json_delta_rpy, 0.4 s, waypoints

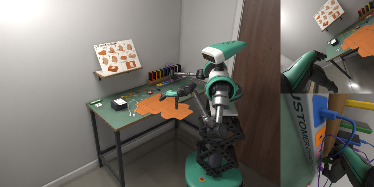R 410 -769 911, -58 -65 -48, 77 -63 -8, 4, tips 18 33 107, 18 60 108, 7 44 65, -10 42 58, -22 41 52. L 370 341 1129, 24 -13 -96, -84 46 -27, 96, tips 15 12 123, 21 -106 124, 4 -106 125, -13 -107 122, -28 -104 102. Base. Camera 254 1551 1763, 23 -88 -42, -97 -24 -4

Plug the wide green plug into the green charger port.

{"right": {"position": {"x": -0.3, "y": -0.9, "z": -4.7}, "rotation": {"roll": -0.1, "pitch": 0.0, "yaw": 0.0}, "grip": 0.00, "thumb": {"thumb_x": 0.6, "thumb_y": 4.0, "thumb_z": -2.4}, "index": {"index_x": 0.4, "index_y": -3.1, "index_z": -1.2}, "middle": {"middle_x": 0.0, "middle_y": 0.0, "middle_z": 1.2}, "ring": {"ring_x": 0.0, "ring_y": 0.0, "ring_z": 1.0}, "little": {"little_x": 0.2, "little_y": -0.1, "little_z": 0.6}}, "left": {"position": {"x": 0.1, "y": 0.0, "z": 0.0}}, "base": {"forward": -0.1, "left": 0.0, "turn_left": 0.0}}
